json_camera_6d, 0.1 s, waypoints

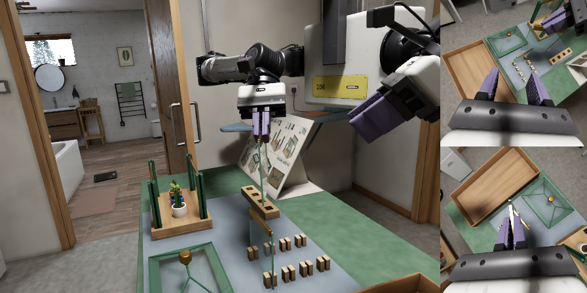R 82 -25 542, -8 91 -40, -96 3 26, 5. L 205 -34 388, -65 60 47, 38 -27 88, 53. Camera 450, -9 -96 -26
{"right": {"position": [0.082, -0.025, 0.542], "rotation": [-0.253, -0.404, -0.879, -0.964, 0.030, 0.263], "gripper": 0.005}, "left": {"position": [0.205, -0.034, 0.388], "rotation": [-0.655, -0.754, 0.052, 0.382, -0.271, 0.883], "gripper": 0.053}}

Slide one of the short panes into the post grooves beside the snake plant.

{"right": {"position": [0.053, -0.040, 0.558], "rotation": [-0.372, -0.405, -0.835, -0.910, -0.016, 0.413], "gripper": 0.000}, "left": {"position": [0.203, -0.034, 0.389], "rotation": [-0.658, -0.752, 0.044, 0.370, -0.271, 0.889], "gripper": 0.053}}
